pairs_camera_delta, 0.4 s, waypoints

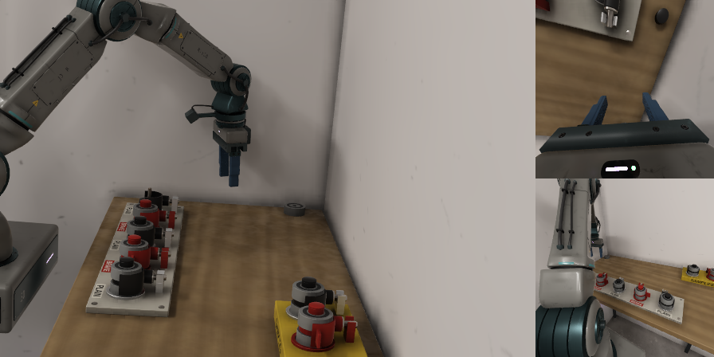R -88 -6 1848, -4 94 33, -34 -32 88, 63. Camera 543, 8 -97 -24

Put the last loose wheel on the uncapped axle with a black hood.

position x=+101 y=+7 z=+33 rotation rx=+3.8 ry=-25.0 rz=-12.4
